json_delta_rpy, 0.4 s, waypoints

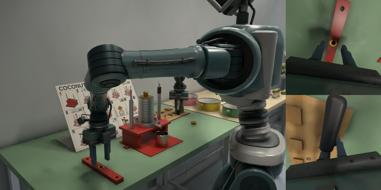R 382 -483 34, 0 0 -100, -99 -17 0, 17. L 446 247 48, 0 0 -100, -35 -94 0, 46. Base. Camera -38 929 485, 41 -88 -24, -91 -42 0

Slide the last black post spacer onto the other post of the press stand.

{"right": {"position": {"x": 0.3, "y": 3.6, "z": 12.5}, "grip": 0.09}, "base": {"forward": -0.1, "left": 0.1, "turn_left": 0.0}}
